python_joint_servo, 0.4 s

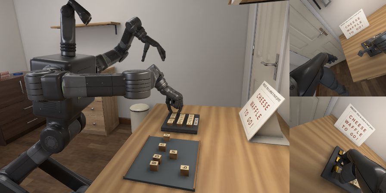R joints 98 -2 -93 87 -128 93 -80, 511 111 41, 0 0 -100, 98 -17 0, 10, tips 15 29 124, 15 64 125, 7 45 63, -10 42 56, -22 41 51. L joints 125 76 -71 123 93 -98 47, 390 320 282, 0 0 -100, -100 0 0, 96, tips 15 12 123, 21 -106 124, 4 -106 125, -13 -107 122, -28 -104 102. Torso joints 191. Base. Camera 508 -850 406, -14 95 -28, 99 14 -5
right.servo_j([1.704, -0.043, -1.631, 1.514, -2.227, 1.619, -1.403])
right.gripper.move(0.010)
right.move_thumb(0.015, 0.029, 0.124)
right.move_index(0.015, 0.064, 0.125)
right.move_middle(0.007, 0.045, 0.063)
right.move_ring(-0.010, 0.042, 0.056)
right.move_little(-0.022, 0.041, 0.051)
left.servo_j([2.177, 1.332, -1.237, 2.154, 1.615, -1.719, 0.817])
left.gripper.move(0.096)
left.move_thumb(0.015, 0.012, 0.123)
left.move_index(0.021, -0.106, 0.124)
left.move_middle(0.004, -0.106, 0.125)
left.move_ring(-0.013, -0.107, 0.122)
left.move_little(-0.028, -0.104, 0.102)
torso.move(0.191)
base.move(0.000, 0.000, 0.000)

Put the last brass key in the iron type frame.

right.servo_j([1.697, -0.047, -1.636, 1.513, -2.229, 1.622, -1.391])
right.gripper.move(0.012)
right.move_thumb(0.015, 0.027, 0.124)
right.move_index(0.015, 0.066, 0.125)
right.move_middle(0.007, 0.044, 0.063)
right.move_ring(-0.010, 0.043, 0.056)
